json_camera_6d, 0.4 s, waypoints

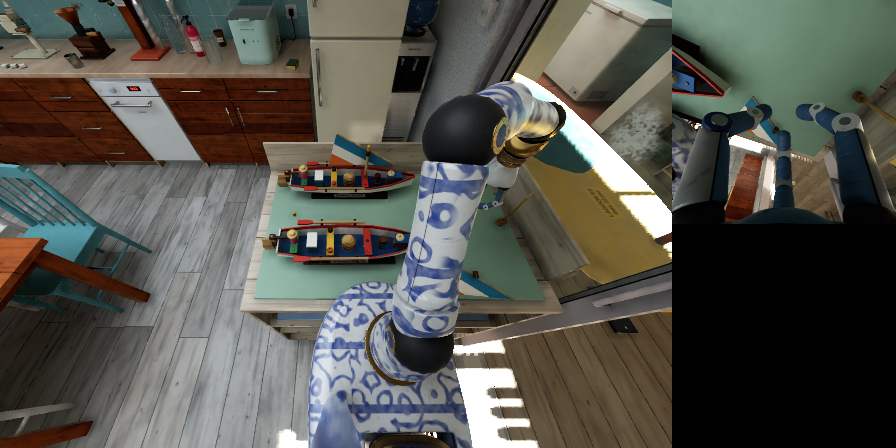R 422 -77 676, -1 54 84, 100 8 -4, 33, tips 0 -24 146, 21 12 147, -21 12 147. Base. Head 0 57. Camera 1595, 0 -55 -84
{"arm": {"position": [0.422, -0.077, 0.676], "rotation": [0.091, -0.838, 0.538, 0.996, 0.082, -0.040], "gripper": 0.033, "thumb": [0.000, -0.024, 0.146], "index": [0.021, 0.012, 0.147], "middle": [-0.021, 0.012, 0.147]}, "base": [0.000, 0.000, 0.000], "head": [-0.003, 0.993]}

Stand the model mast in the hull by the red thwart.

{"arm": {"position": [0.422, -0.077, 0.676], "rotation": [0.090, -0.838, 0.538, 0.996, 0.082, -0.039], "gripper": 0.033, "thumb": [0.000, -0.024, 0.146], "index": [0.021, 0.012, 0.147], "middle": [-0.021, 0.012, 0.147]}, "base": [0.000, -0.043, 0.002], "head": [-0.003, 0.993]}
